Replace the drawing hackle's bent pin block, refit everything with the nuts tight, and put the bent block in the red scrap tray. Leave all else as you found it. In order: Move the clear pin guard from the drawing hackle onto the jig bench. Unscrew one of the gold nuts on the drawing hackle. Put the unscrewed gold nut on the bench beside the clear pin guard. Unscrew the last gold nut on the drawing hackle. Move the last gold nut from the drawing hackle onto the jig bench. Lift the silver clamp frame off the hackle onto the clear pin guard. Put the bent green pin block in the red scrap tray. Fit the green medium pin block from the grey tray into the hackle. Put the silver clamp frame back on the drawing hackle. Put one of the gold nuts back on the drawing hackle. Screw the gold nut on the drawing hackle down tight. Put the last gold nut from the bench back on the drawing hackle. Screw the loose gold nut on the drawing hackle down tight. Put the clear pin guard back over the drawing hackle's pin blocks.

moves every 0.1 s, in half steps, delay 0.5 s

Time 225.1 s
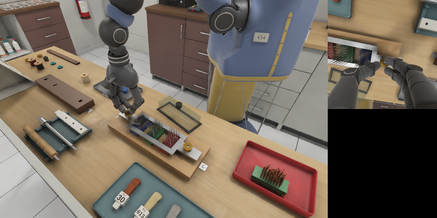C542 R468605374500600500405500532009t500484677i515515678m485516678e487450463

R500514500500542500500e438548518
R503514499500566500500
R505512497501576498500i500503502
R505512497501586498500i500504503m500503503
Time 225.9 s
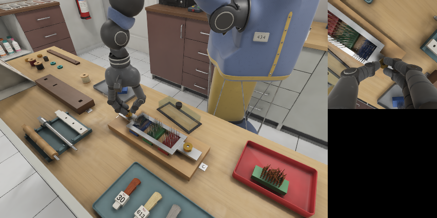C542 R468607374499600500404499529007t500484677i515512676m485514676e479455465

R498514499500604500500m500503503e460542507
R498514499498604499500i500506503e461542511
R497514501498604499500i500507503e460546513
R497516503498602499500e460548513
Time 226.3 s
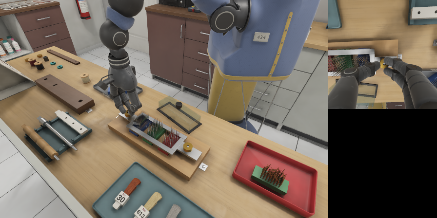C542 R467606373499600500449499586007t500484677i515513677m485514677e472462468

R496516505500602500500m500503502
R498516506500600500500
R498516506499600502500i500507503m500504503
R498516506499600502500i500508503
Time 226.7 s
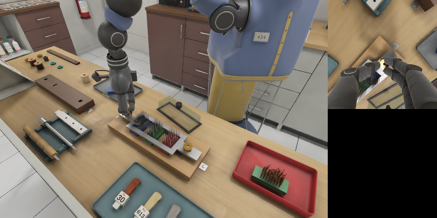C542 R466606372500600501514499599008t500484677i515514678m485514678e466468470

R500516506499600502500m500505503
R500516508499598502500i500508503e472540510
R501516509499598502500i500508503m500506503e474538509
R502516507501596503500e482526503
